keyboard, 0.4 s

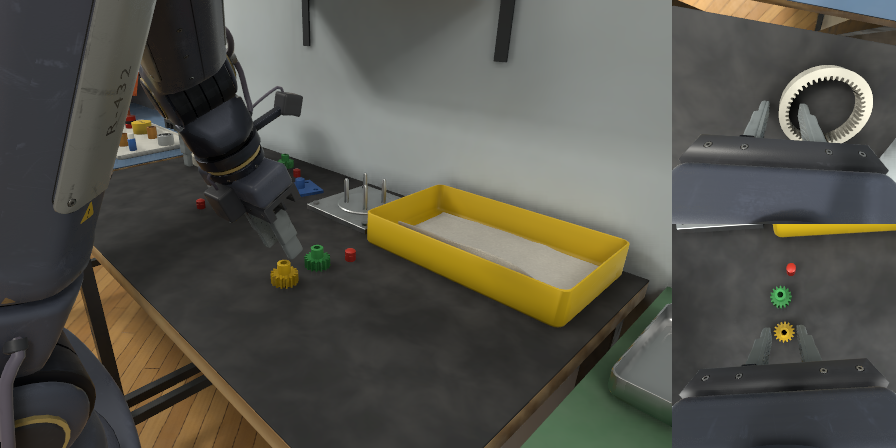R -70 264 533, 30 91 29, 70 0 -71, 34. L -308 305 1036, 0 100 0, 71 0 71, 40. Base. Camera 1144, 0 41 91, 100 1 0

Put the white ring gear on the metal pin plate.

L> f5
